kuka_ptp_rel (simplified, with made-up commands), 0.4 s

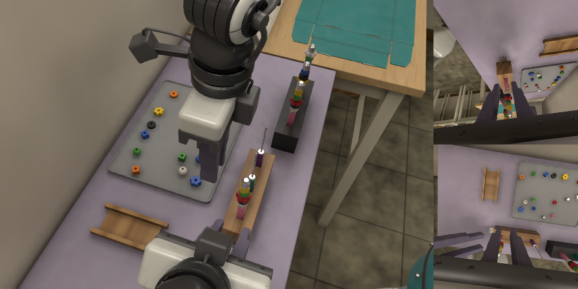R joints 117 37 -108 107 -71 82 69, 432 -147 155, 3 1 -100, -7 -100 -1, 21. L joints 108 29 -117 112 -56 27 145, 384 -72 111, -5 -70 -71, 100 -6 -1, 28. Torso joints 305. Base. Camera 355 151 605, 14 -59 -79, -96 -27 3

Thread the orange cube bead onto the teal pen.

R: PTP_REL {A1 -6.09, A2 0.36, A3 2.26, A4 -4.77, A5 -5.44, A6 -0.21, A7 -50.91}
L: PTP_REL {A1 -0.10, A2 -0.03, A3 -0.12, A4 0.02, A5 -0.12, A6 -0.17, A7 -0.02}
SET_torso({t1 1.3})
